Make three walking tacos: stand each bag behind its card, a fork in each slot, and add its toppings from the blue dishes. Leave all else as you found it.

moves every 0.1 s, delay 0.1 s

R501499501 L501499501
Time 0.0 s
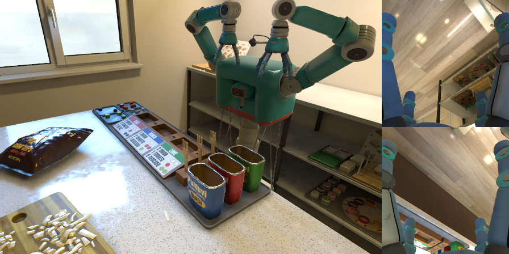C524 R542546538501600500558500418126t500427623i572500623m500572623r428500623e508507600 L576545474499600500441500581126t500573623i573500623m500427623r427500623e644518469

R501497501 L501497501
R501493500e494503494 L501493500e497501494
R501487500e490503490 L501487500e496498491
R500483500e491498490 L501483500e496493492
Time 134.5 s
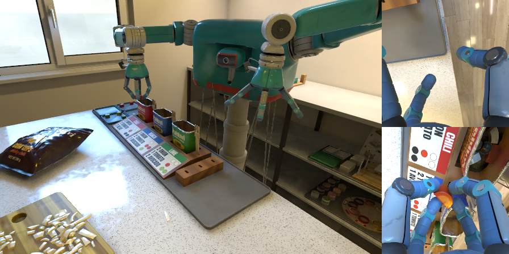C524 R453570473500600500600500507023t500482623i514500621m500518623r485500621e426521543 L548557403495600501533500594039t500526623i595500610m500474623r404500609e622489401

R547503482500514499500
R544511487500513499500e516506470
R529520493500511500500
R513524498499508500500
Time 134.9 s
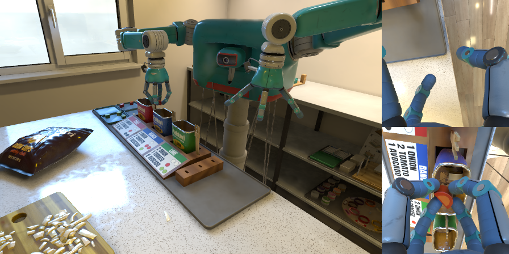C524 R472573465500600500599500487023t500482623i514500621m500518623r485500621e433523528 L548557403495600501533500594039t500526623i595500610m500474623r404500609e622488401

R503517501
hold
R501499500500500500500
hold
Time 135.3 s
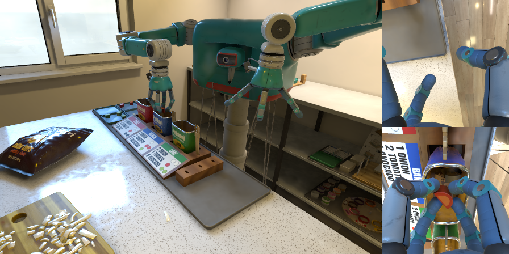C524 R473579465500600500598500482023t500482623i514500621m500518623r485500621e434526526 L548557403495600501533500594039t500526623i595500610m500474623r404500609e622488401

R500498501t500502499i499500500
Rt500501500i499500500m500499500
Rt500499500i501500500m500501500r499500500
Rt500498500i503500500m500502500r498500500
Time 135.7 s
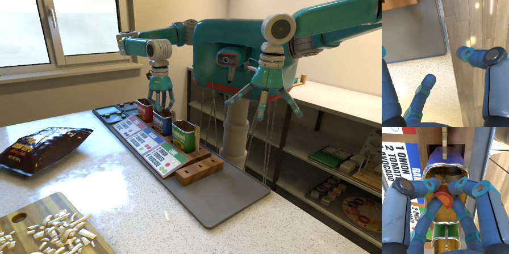C524 R473579465500600500598500482024t500481623i514500621m500518623r485500621e434526526 L548557403495600501533500594039t500526623i595500610m500474623r404500609e622488401

Rt500497500i504500500m500503500r497500500
hold
Ri504500501m500503500r497500501
Ri504500501r496500501
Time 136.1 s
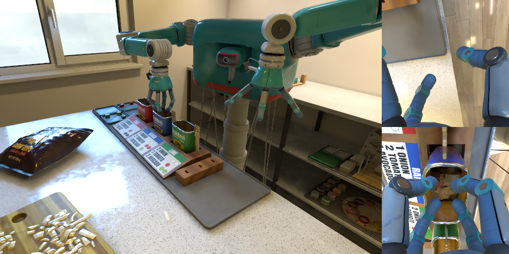C524 R473579465500600500598500482029t500478623i517500621m500521623r483500621e434526526 L548557403495600501533500594039t500526623i595500610m500474623r404500609e622488401

R500497501500501500500i504500501r496500502
R498485501500506500500i503500501
R493474503500512500500r498500501
R480475507500516500500t500499500
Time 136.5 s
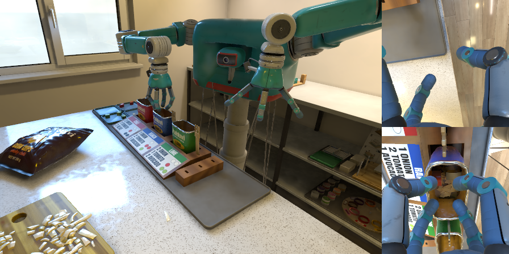C524 R472575465500600500597500476031t500478623i521500622m500523623r479500623e434525526 L548557403495600501533500594039t500526623i595500610m500474623r404500609e622488401

R467482511500518500500
R460491515500519500500i501500500r499500500
R459497520500519500500
R462499526500518500500
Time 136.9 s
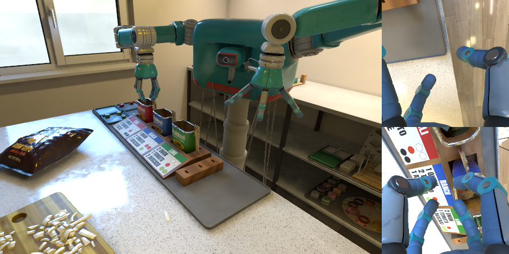C524 R458569471500600500587500450032t500477623i522500623m500523623r478500623e429521535 L548557403495600501533500594039t500526623i595500610m500474623r404500609e622488401

R464498531500518500500
R467499535501518500500
R471500538501518500500
R473502540500519500500e495494545
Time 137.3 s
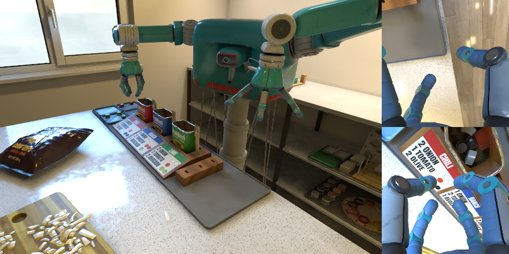C524 R442569485500600500570500428032t500477623i522500623m500523623r478500623e424520552 L548557403495600501533500594039t500526623i595500610m500474623r404500609e622488401

R474503542500519500500e498492547 Le500501500
R475507543500518500500e501494546
R477511544500518500500e504495547
R478513544500518500500e507492545
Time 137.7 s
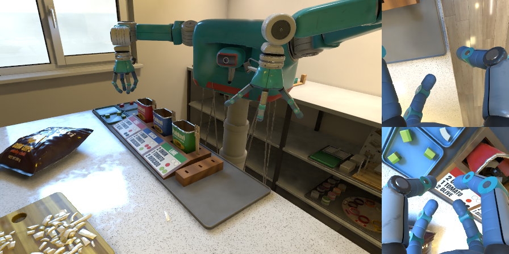C524 R431572503500600500547500412032t500477623i522500623m500523623r478500623e423518573 L548557403495600501533500594039t500526623i595500610m500474623r404500609e622489401

R479517545500518500500
R480519544500519500500
R480519544501519500500
R480520544501518500500
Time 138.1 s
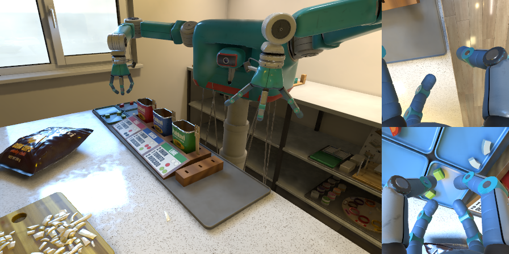C524 R422580523500600500520500402032t500477623i522500623m500523623r478500623e427514592 L548557403495600501533500594039t500526623i595500610m500474623r404500609e622489401

R480519543500518500500m500499500
R483517538500516500500t500501500
R486513531500513500500
R492507518500507500500
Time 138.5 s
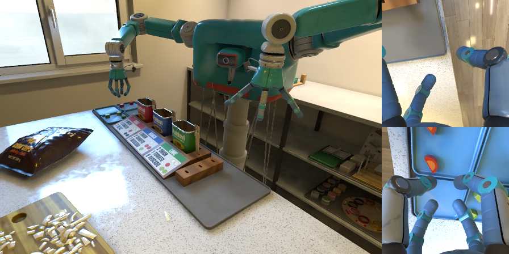C524 R414588540500600500495500400031t500478623i522500623m500522623r478500623e433510604 L548557403495600501533500594039t500526623i595500610m500474623r404500609e622489401

hold
hold
hold
R503511503500504500500t500499500m500501500
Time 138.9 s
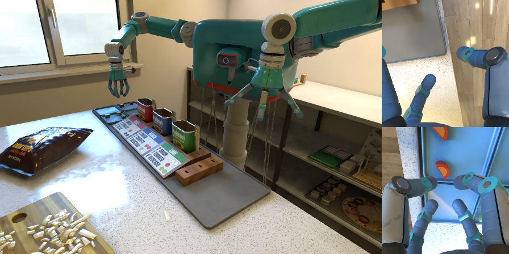C524 R412590543500600500491500400030t500478623i522500623m500522623r478500623e435509607 L548557403495600501533500594039t500526623i595500610m500474623r404500609e622489401

R505522505500507500500
R504526505500506500500
R503525504500504501500
R502520503
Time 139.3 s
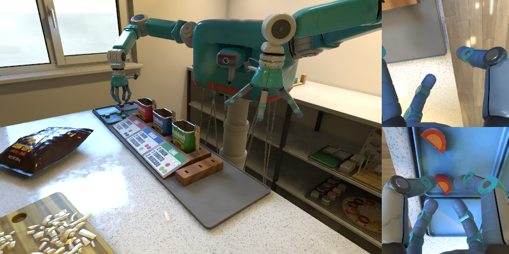C524 R414599545500600500483500401032t500477623i522500623m500523623r478500623e434512606 L548557403495600501533500594039t500526623i595500610m500474623r404500609e622489401

R501513501500501500500
hold
R501501500
Rt500504500i497500500m500496500r504500500
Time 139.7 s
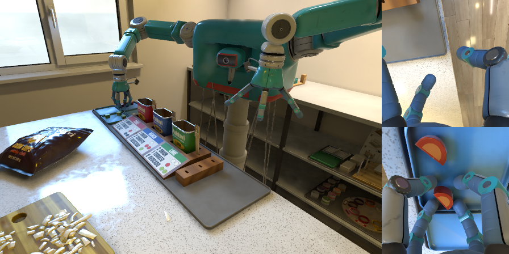C524 R414604545500600501482501402032t500477623i522500623m500522623r478500623e433515605 L548557403495600501533500594039t500526623i595500610m500474623r404500609e622489401

Rt500511500i489500500m500489500r511500500
Rt500503499i496500499m500495499r505500499
Rt500505498i493500497m500492497r507500497
Rt500505497i494500497m500491496r506500497
